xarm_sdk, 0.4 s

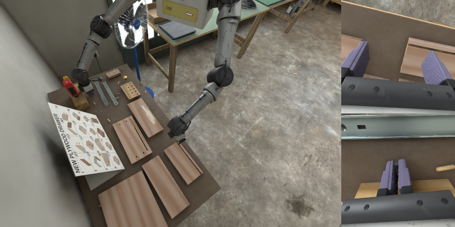R 544 -441 802, 0 1 -100, 40 92 1, 7. L 589 245 871, -20 -3 -98, 48 87 -13, 94. Base. Camera 961 343 1700, -50 -19 -85, -43 90 5
right.set_servo_cartesian([544.3, -441.0, 802.5, 179.7, -0.3, 156.3])
right.set_gripper_position(60)
left.set_servo_cartesian([588.9, 245.0, 870.8, -172.6, -9.2, 150.0])
left.set_gripper_position(850)
base.move(0.0, 0.0, 0.0)

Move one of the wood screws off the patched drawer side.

right.set_servo_cartesian([544.4, -441.0, 795.4, 179.8, -0.1, 156.3])
right.set_gripper_position(0)
left.set_servo_cartesian([589.2, 244.0, 870.8, -172.5, -9.1, 150.0])
base.move(0.1, 0.0, 0.0)
